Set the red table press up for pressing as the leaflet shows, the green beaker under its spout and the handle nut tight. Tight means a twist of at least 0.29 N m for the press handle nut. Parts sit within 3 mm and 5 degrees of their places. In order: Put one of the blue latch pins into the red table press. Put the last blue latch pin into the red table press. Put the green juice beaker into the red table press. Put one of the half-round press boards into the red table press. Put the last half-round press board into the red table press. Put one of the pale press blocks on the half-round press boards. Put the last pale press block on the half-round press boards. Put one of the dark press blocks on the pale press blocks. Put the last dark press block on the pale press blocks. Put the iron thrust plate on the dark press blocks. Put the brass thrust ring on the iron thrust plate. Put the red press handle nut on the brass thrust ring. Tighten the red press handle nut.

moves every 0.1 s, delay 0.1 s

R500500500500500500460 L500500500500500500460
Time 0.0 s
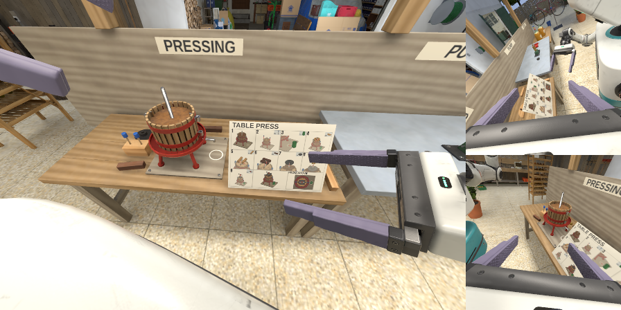C547 R532563292426547549557504582128e616581215 L464509299585548519504532405128e376545287

R504495503498503499460 L504508504500500500460
R510486507496506496460 L511520510500500500460
R516479511493509494460 L518531516
R519474514492512493460 L522538519500500500460
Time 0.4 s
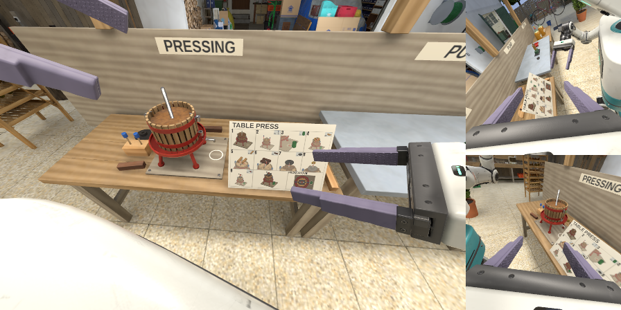C547 R535559294431552551562505578093e618578219 L468515302585548519504532405095e377549289

R520472514491513493462 L523542521500500500462
R521471514491514493500 L523542521
R522471514491514492500 L524541521500499501500
R521471514491513492500 L525540522499498502500
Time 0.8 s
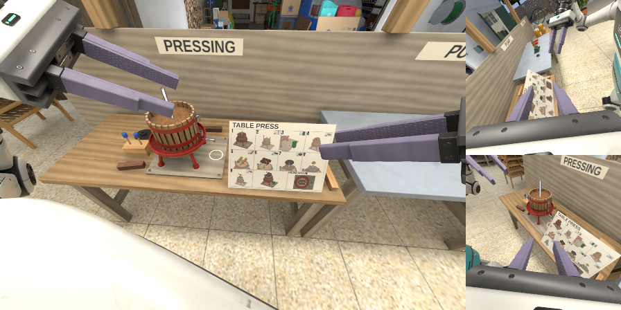C547 R544546300449566555577507563050e621560234 L478533311586548519503531405050e385565292

R521471513492512493500e495454522 L526534521496496504500
R520472512492512493500 L526524520494493506500
R519475511493512493500 L522512517493491507500
R516479509494510494500e499453497 L513500511493491506500e496457515
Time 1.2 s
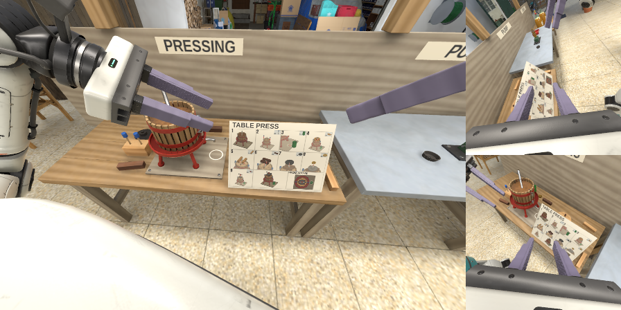C547 R553534306467578553588505547050e619540244 L490546320580556521508525404050e385565292

R514481508495509495500e501455491 L506492507494491505500e509473521
R514481507495508496500e496464496 L504488504494492506500e522482529
R511484507495507496500e493470499 L504483504492491507500e535483537
R511486506496507496500e493473498 L504478502491489508500
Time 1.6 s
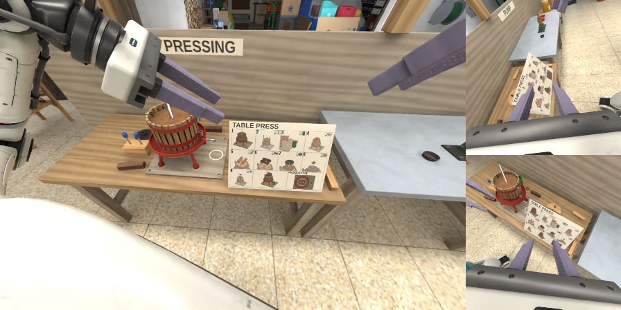C547 R559525309480585549594502535050e617522244 L493543322572565525518517403050e388551302

R507490503e495483499 L504475500491489509500
R502496501500501499500e499495499 L504472499491489510500e535455524
L504472498491488510500e526448514
L503472498491488509500e523448506
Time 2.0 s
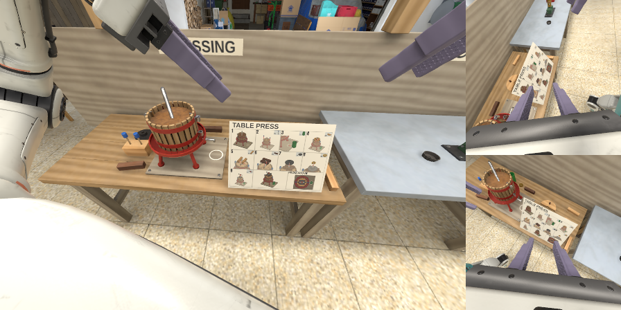C547 R561522311485587548595500530050e615514244 L495532322557578525533506406050e405537316

L502476498492490507500e517458501
L502481499494493506500e513469499
L501489500497496503500e508483499
R500500500 Le502494499
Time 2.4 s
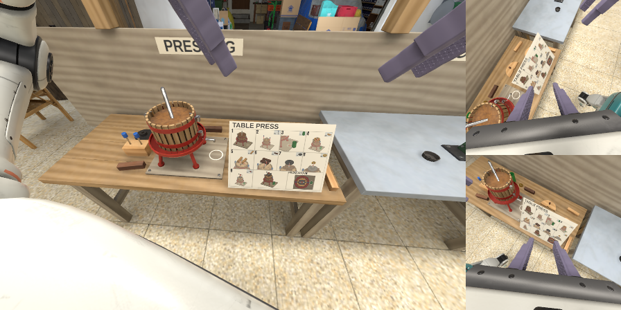C547 R561522311485587548595500530050e615514244 L496522322544587523545500411050e414518318

hold
L500500500
hold
R501504500e500504500 L500504500e500504500
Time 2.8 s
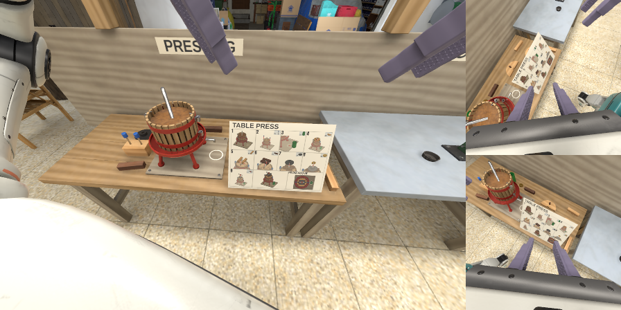C547 R561522310485587548595500530050e615514244 L496522322544587523546500411050e414517318

R500511500e500511500 L500511500e500510500
R500518500e500517500 L500518500e500517500
R500523500e501521500 L500523500e499521500
R500523500e501521500 L500523500e499521500
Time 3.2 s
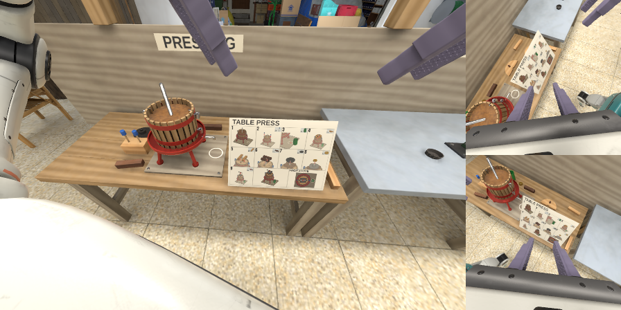C547 R561523310485587548595500530050e615514243 L496523322545587523546500411050e414516318

R500520500e500519500 L500520500e500519500
R500519500e500518500 L500519500e500518500
R500517500e499517500 L500517500e501517500
R500517500e499518500 L500518500e501518500
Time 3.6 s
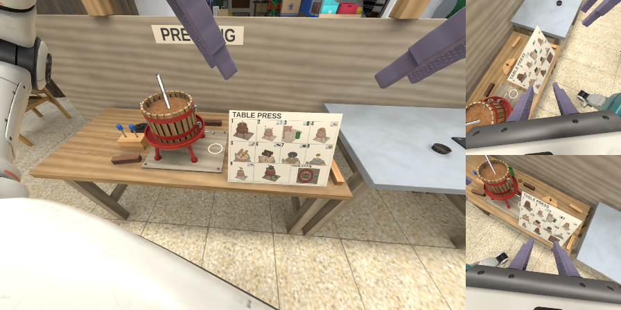C547 R561524310485587548595500530050e616515243 L496524322545586523546500411050e413517318

R500519500e499519500 L500519500e501519500
R500520500e500520500 L500520500e501520500
R500518500e499519501 L500518500e502518500
R500511500e498514501 L500511500e503513500
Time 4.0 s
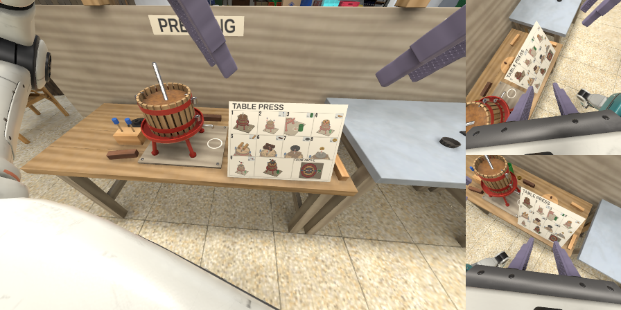C547 R561524310485587548595500530050e616514243 L496524322545587523546500411050e413517318

hold
hold
L500500500
hold
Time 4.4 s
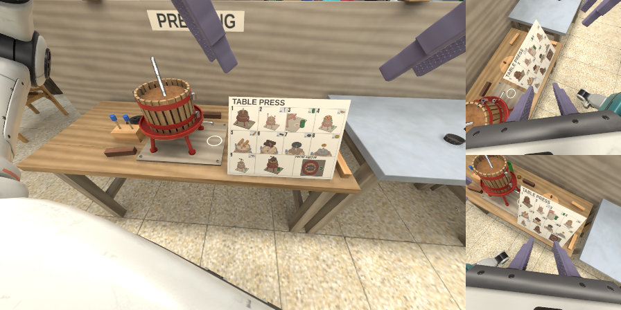C547 R561522310485586548595500530050e615514244 L496522322545586523545500411050e414517318

hold
B500500501
B500500506
B501500513
B501500520
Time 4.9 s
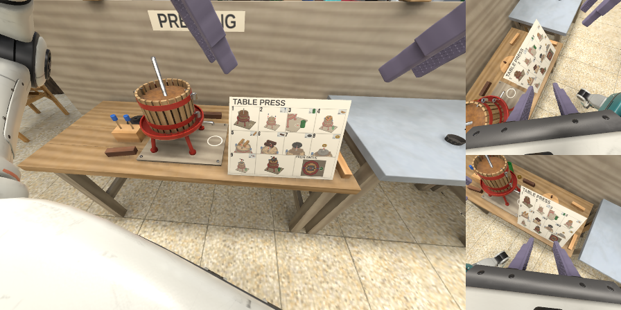C547 R561522311485587548595500530050e615514244 L496522322545586523546500411050e414517318

B502500528
L499500500 B502500535
R499500501 B503500542
B503500548
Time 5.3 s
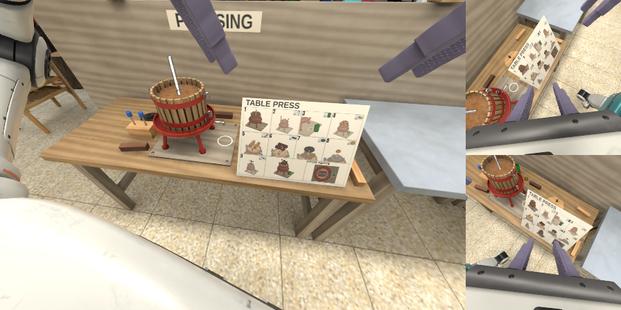C547 R561522311485587548595500530050e615514244 L496522322545586523546500411050e414517318

B503500554
B503500560
B504500565
L499500500 B504501569
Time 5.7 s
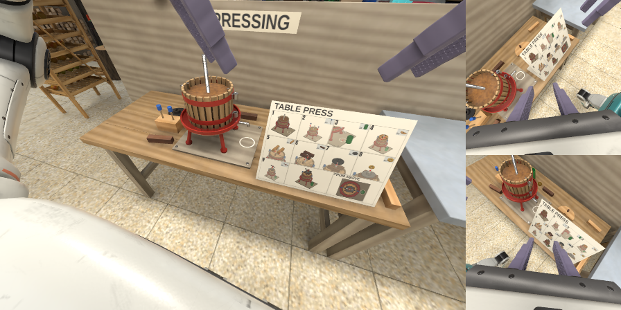C547 R561522311485587548595500530050e615514244 L496522322545586523546500411050e414517318

B505501573
R499500500 B505500577
B505500579
B505500580
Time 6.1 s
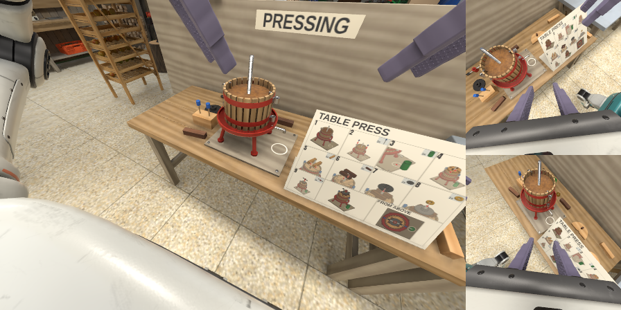C547 R561522311485587548595500530050e615514244 L495522322545586523546500411050e414517318

B505501582
B504501583
B504500582
B505500581
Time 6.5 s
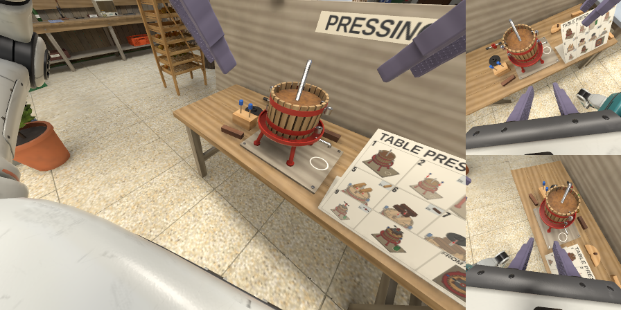C547 R561522311485587548595500530050e615514244 L495522322545586523546500411050e414517317

B505500579
B505500577
B505500574
B504501570
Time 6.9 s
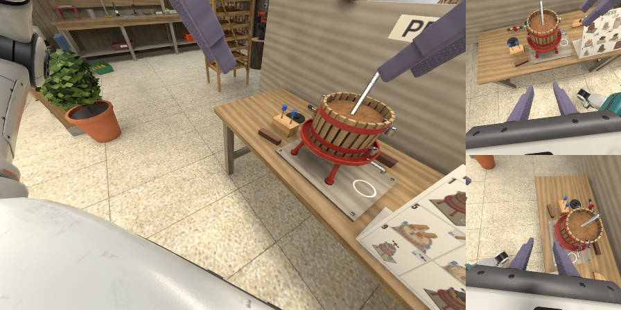C547 R561522311485587548595500530050e615514244 L496522322545586523546500411050e414517317

B504501566
B504500561
B503500556
B503500550
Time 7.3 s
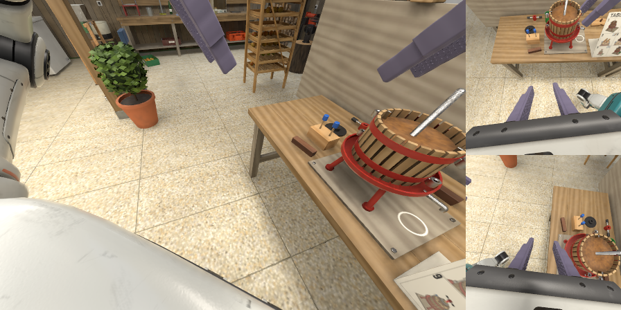C547 R561522311485587548595500530050e615514244 L496522322545586523546500411050e414517318

B503500543
B502500536
R501500499 L501500500 B501500530
B501500523
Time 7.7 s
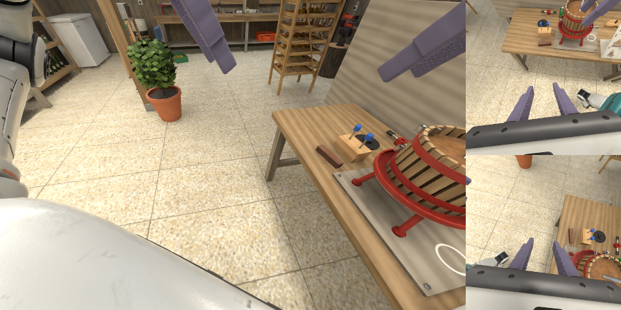C547 R561522311485587548595500530050e615514244 L496522322545586523546500411050e414517317

L501500500 B501500515
R501500500 B501500507
B503500499
R501500500 B510500488
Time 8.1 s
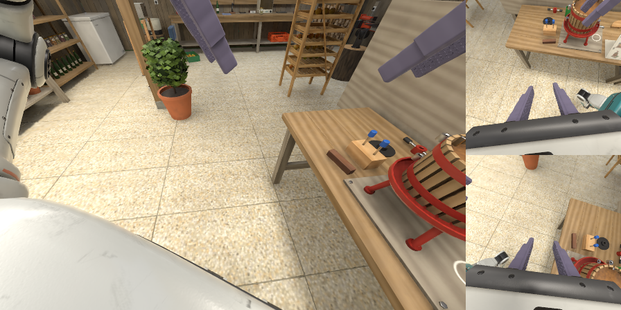C547 R561522310485587548595500530050e615514244 L496522322545586523546500411050e414517318

B520500476
L502501502 B530499465
R502501501 L502501501 B539498454
L502501500 B546498445
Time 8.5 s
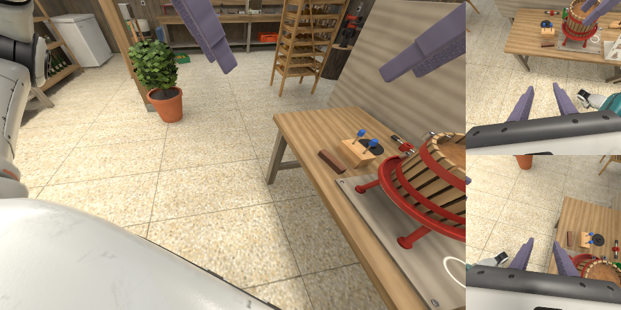C547 R561522311485586548595500530050e615514244 L496522322545586523546500411050e414517318

R501501500500501500500 B552497438
B558496432
R501500500 B562496427
L502500501 B563496424
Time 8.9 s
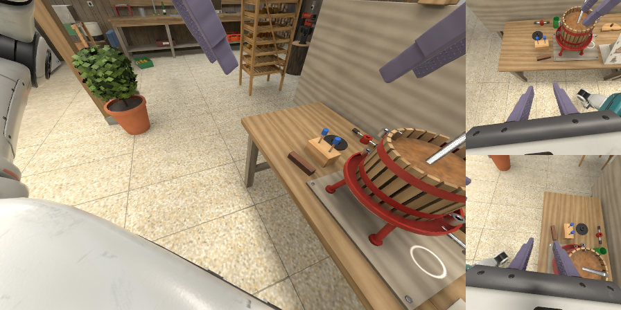C547 R561522310486586548596499529050e615514243 L496522322545586523546500411050e415517318

B564495423
B563495424
B560496428
B556497433
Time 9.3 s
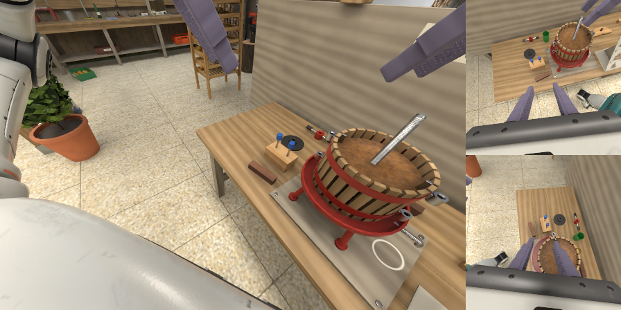C547 R562522310486586548596500529050e615514243 L496522322545587523546500411050e414517318

B551497439
B545497447
B537498456
R499500499 B528499466
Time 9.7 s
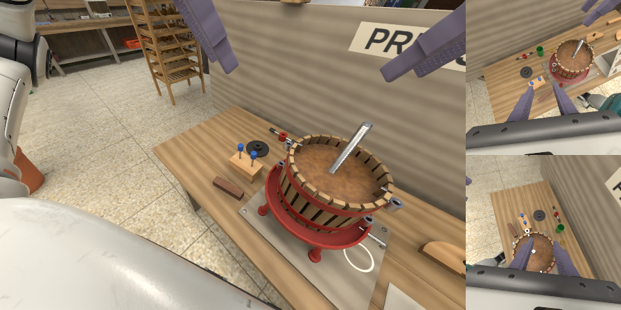C547 R562522310486587548596500529050e615514243 L496522322544587523546500411050e414517318

L498499498 B518500477
B508500490
R498499500500499500500 L498499499
hold
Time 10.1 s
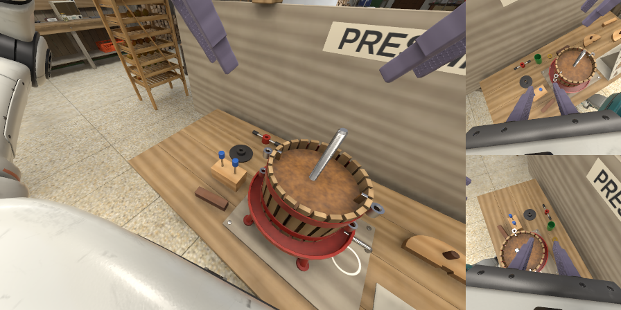C547 R561522310486587548596500529050e615514243 L496522322544587523546500411050e414517317

hold
hold
hold
hold
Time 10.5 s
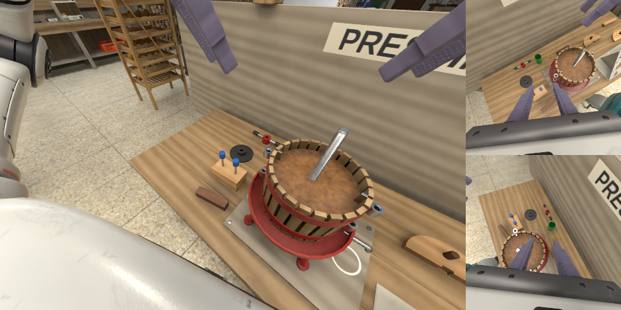C547 R561522311485587548595500530050e615514244 L496522322545586523546500411050e414517318

R493511505501501500496e502499496
R486524510502502501500e503502497
R478530512503502501500
R470531512504503501500
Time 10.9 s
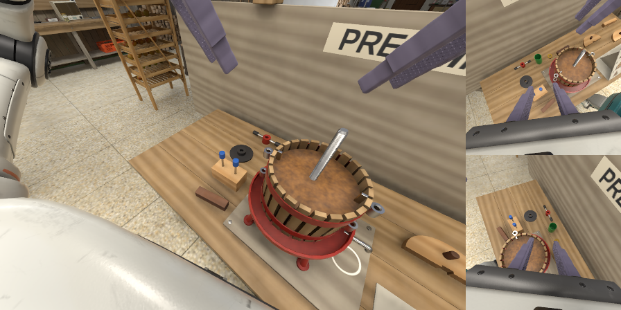C547 R557529313486585550596500528050e616515243 L496522322545586523546500411050e414517318

R461526510504504501500
R455519506504504502500
R453515502505504502500
R454515499505505501500
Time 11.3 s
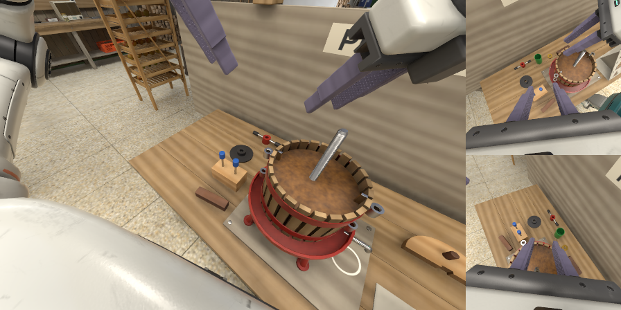C547 R539540317487582556598500522046e611517250 L496522322545587523546500411050e414517318

R456519499505506501500
R458524500504507501500
R463530502504507501500
R468535504504507501500
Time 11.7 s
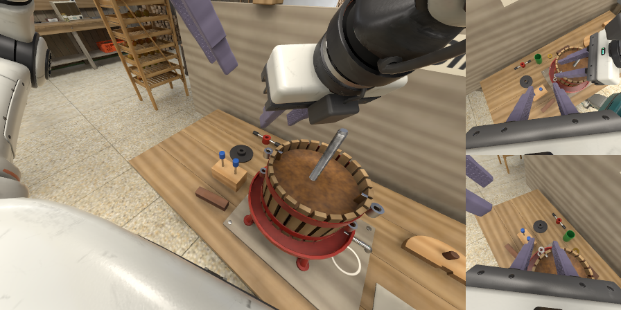C547 R520549317493578562599500512046e599515261 L496522322545587523546500411050e414517318

R473539505503508501500
R476541506503508500500
R479543507503508500500
R482544507502507500500
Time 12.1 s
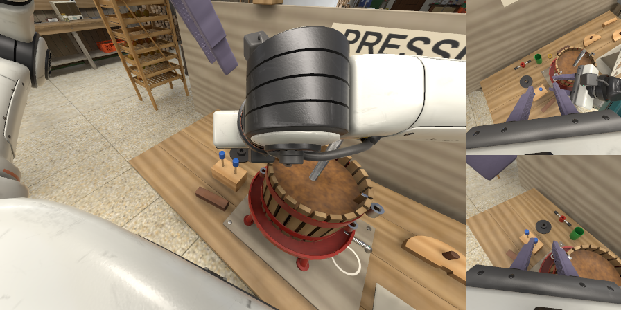C547 R508567319500574567600499500046e585519270 L496522322545587523546500411050e414517318

R485545508502507500500
R488543508502507500500
R491536507502505501500
R493527505501504501500
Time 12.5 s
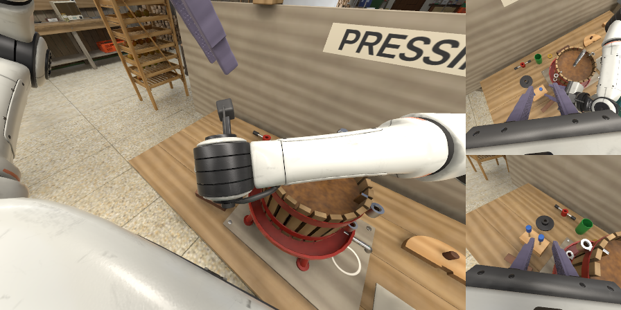C547 R502586323508572568599499489046e573529276 L496522322545587523546500411050e414517318

R497515502
R499504501
R500500500500500500500
Re498497500
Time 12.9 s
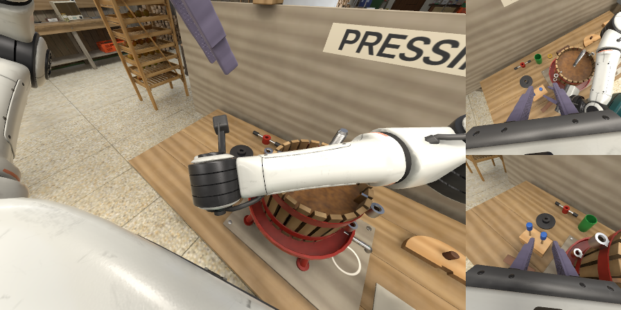C547 R501592324509572569599500486046e569533278 L496522322545586523546500411050e414517318

hold
hold
R502508509
R503517517
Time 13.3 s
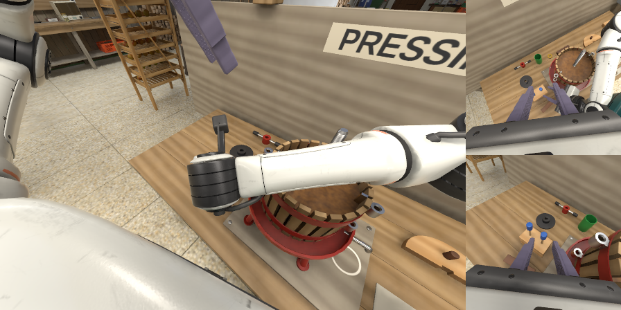C547 R501592324509572569599500486046e569532278 L496522322545586523546500411050e414517318

R503521519
R503519518
R503516516
R502512512
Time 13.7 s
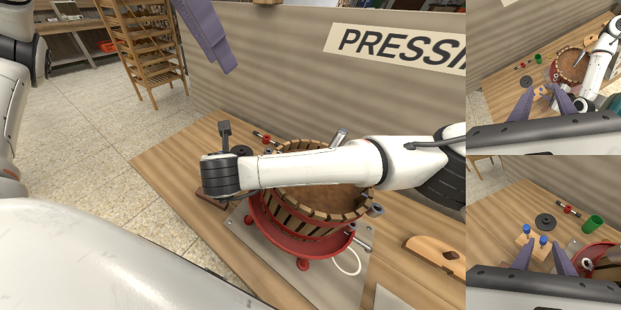C547 R502600333510572569599500486046e569536278 L496522322545586523546500411050e414517318

R500507506
R500502502
hold
hold
R500500500500500500460
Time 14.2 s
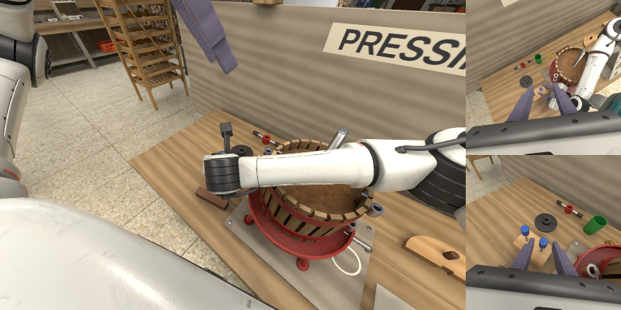C547 R503603335509572569599500486046e569538278 L496522322545586523546500411050e414517318

R500500500500500500460
R500500500500500500460
R500500500500500500464
hold
hold
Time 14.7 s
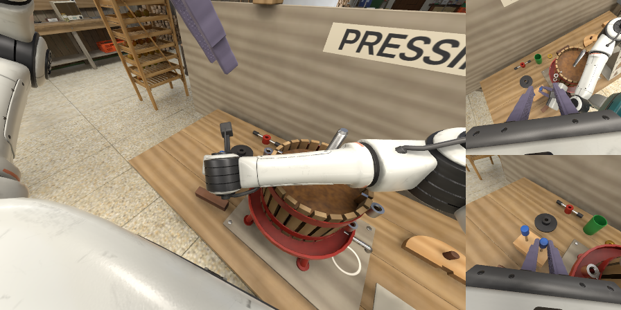C547 R503603335509572569599500486021e569538278 L496522322545586523546500411050e414517318

L499502501
L493510509500501500500e483505494
R500498500 L486520518500502500500e469508487
R499487500 L479528524500502500500e465515485
R500474500 L476532528500503500500e467521485
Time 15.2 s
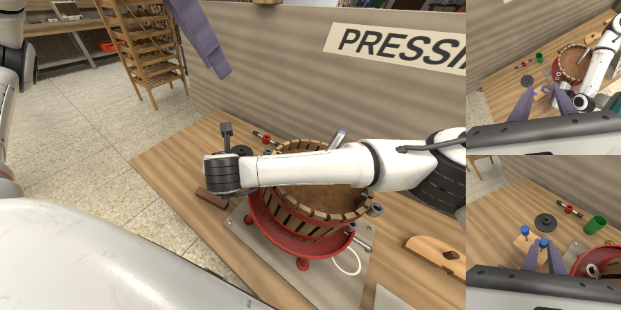C547 R503602335509572569599500486021e569538278 L493527326545587522544500410050e407519315

R500468500 L475535530500503500500
R500466500 L475536531500503500500
R501464501500499500500 L476535530500503500500
R503462501500498500500 L477533529500502500500
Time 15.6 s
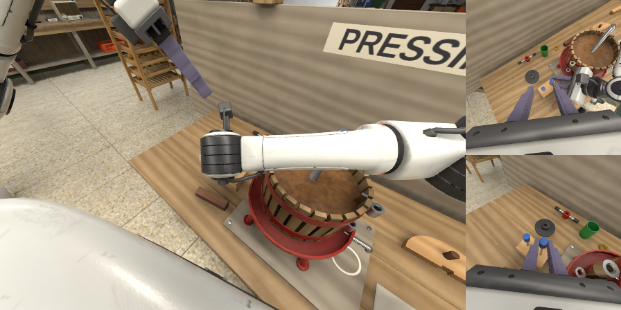C547 R503590335509572569599500486021e570532277 L482542339546586520540500408050e394529308

R507457502500497500500e513474493 L480527525500502501500
R511452502501494500500e519473490 L485521518
R516451500500491500500 L492511509
R519452498500490500500 L498503503501500500500
